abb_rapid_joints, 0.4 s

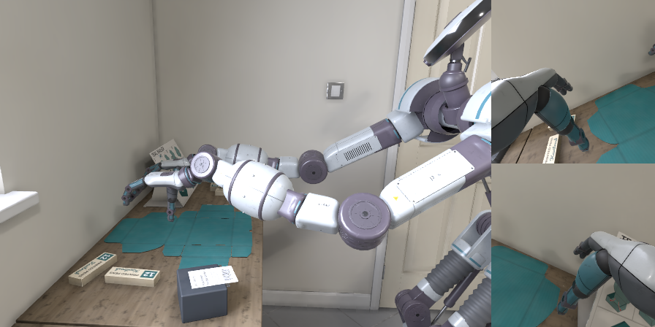R joints 81 14 -5 46 24 -37 -4, 1108 -341 892, 45 11 -89, 89 -9 44, 119, tips 21 -14 152, 30 130 154, 6 130 154. L joints 85 12 -43 63 18 -47 36, 1060 15 942, 40 -17 -90, -91 6 -41, 119, tips 22 14 152, 30 -130 154, 6 -130 154. Torso joints 440. Base. Camera 794 1027 1333, -3 -97 -24, -100 3 1
T_ROB_R: MoveAbsJ [80.6,13.6,-4.6,46.3,24.2,-37.2,-4.4], vmax, fine, tool0;
T_ROB_R: g_MoveTo 119.0;
T_ROB_R: Set_thumb [21.3,-13.6,151.9];
T_ROB_R: Set_index [29.9,129.7,153.6];
T_ROB_R: Set_middle [5.8,130.3,154.5];
T_ROB_L: MoveAbsJ [84.7,11.8,-43.2,63.1,17.9,-46.6,35.9], vmax, fine, tool0;
T_ROB_L: g_MoveTo 119.0;
T_ROB_L: Set_thumb [21.6,13.6,151.9];
T_ROB_L: Set_index [29.9,-129.6,153.6];
T_ROB_L: Set_middle [5.8,-130.2,154.5];
Set_torso [439.9];
Set_base [0.0,0.0,0.0];

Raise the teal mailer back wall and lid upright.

T_ROB_R: MoveAbsJ [80.6,13.6,-4.6,46.5,24.2,-37.4,-4.4], vmax, fine, tool0;
T_ROB_R: Set_thumb [21.2,-13.5,151.9];
T_ROB_R: Set_index [30.0,129.6,153.6];
T_ROB_R: Set_middle [5.7,130.2,154.5];
T_ROB_L: MoveAbsJ [88.7,3.6,-43.0,41.7,10.3,-34.4,41.4], vmax, fine, tool0;
